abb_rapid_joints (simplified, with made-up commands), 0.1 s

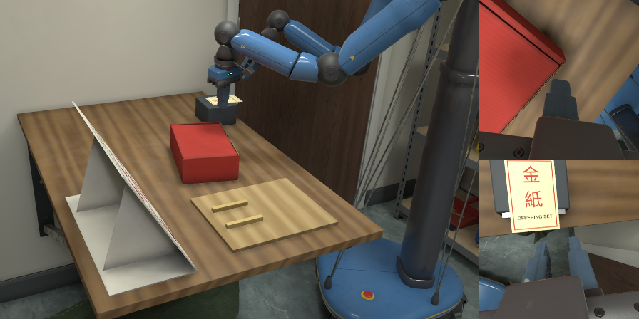R joints -1 9 112 1 -92 -35, 573 -202 155, 48 2 -88, 52 -81 27, 24. L joints -11 36 73 4 -107 -32, 634 94 150, 3 -8 -100, -69 -72 4, 0. Torso joints 707. Base. Camera 555 1663 738, 1 -90 -44, -100 -3 5
T_ROB_R: MoveAbsJ [-1.2,9.3,111.7,0.8,-92.2,-34.9], v10, fine, tool0;
T_ROB_R: g_MoveTo 24.0;
T_ROB_L: MoveAbsJ [-10.7,36.5,72.9,4.4,-106.8,-31.6], v10, fine, tool0;
T_ROB_L: g_MoveTo 0.0;
Set_torso [706.7];
Set_base [0.0,0.0,0.0];

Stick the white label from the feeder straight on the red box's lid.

T_ROB_R: MoveAbsJ [-0.8,1.1,117.5,1.4,-81.2,-47.7], v400, fine, tool0;
T_ROB_L: MoveAbsJ [-6.4,38.7,69.8,5.9,-105.1,-20.5], v300, fine, tool0;
T_ROB_L: g_MoveTo 0.2;
Set_base [0.1,0.1,0.0];
